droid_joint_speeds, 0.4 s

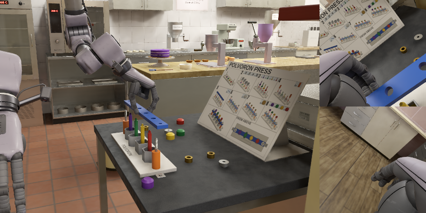R joints 40 -20 31 147 38 -152, 620 58 124, 0 0 -100, 100 0 0, 96, tips 15 -12 123, 26 105 124, 5 106 125, -16 106 122, -40 102 103. L joints -23 7 108 -31 -86 95, 258 410 143, 0 1 -100, 0 -100 -1, 27, tips 15 -25 124, 22 -67 125, 5 -67 125, -12 -43 55, -28 -39 51. Torso joints 725. Base. Camera 1143 117 397, -90 35 -25, 37 93 0

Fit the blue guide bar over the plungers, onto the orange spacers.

[-0.01, 0.00, 0.02, 0.01, 0.01, -0.01, 0.00, 0.000, 0.000, 0.000, 0.000, 0.000, 0.000, 0.000, 0.000, 0.000, 0.000, 0.000, 0.000, 0.000, 0.000, 0.000, 0.02, -0.11, -0.06, -0.10, 0.05, -0.01, 0.87, 0.000, 0.000, 0.000, 0.000, 0.000, 0.000, 0.000, 0.000, 0.000, 0.000, 0.000, 0.000, 0.000, 0.000, 0.000, 0.000, 0.000, 0.000, 0.000]
